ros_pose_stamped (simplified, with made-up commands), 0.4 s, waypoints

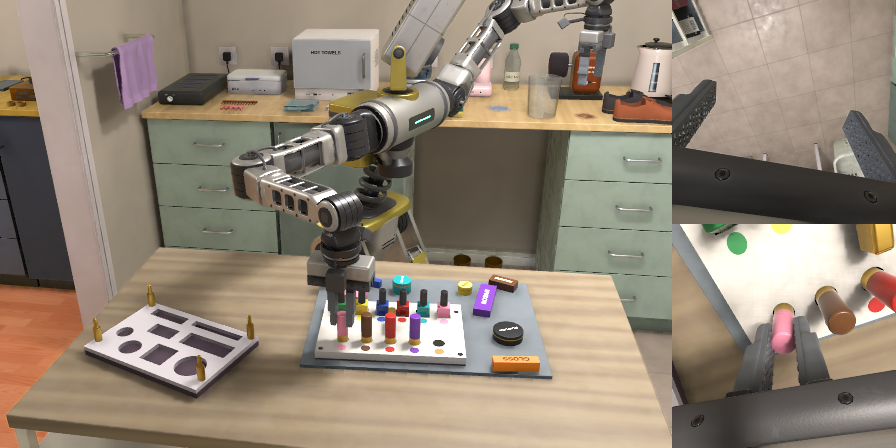R 316 -599 71, 0 0 -100, 92 38 0, 18. L 381 398 326, 0 0 -100, 0 100 0, 110. Base. Camera 964 -1427 738, -57 71 -42, 79 61 -2
right_pose: {position: {x: 0.3161, y: -0.5991, z: 0.0710}, orientation: {x: -0.556, y: -0.831, z: 0.001, w: 0.000}}
right_gripper: {position: 0.0183}
left_pose: {position: {x: 0.3809, y: 0.3979, z: 0.3261}, orientation: {x: -0.001, y: 1.000, z: 0.000, w: 0.001}}
left_gripper: {position: 0.1100}
base: {forward: 0.0000, left: 0.0000, turn_left: 0.000}

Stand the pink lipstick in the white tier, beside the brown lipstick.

right_pose: {position: {x: 0.3161, y: -0.5991, z: 0.0705}, orientation: {x: -0.556, y: -0.831, z: 0.001, w: 0.000}}
right_gripper: {position: 0.0283}
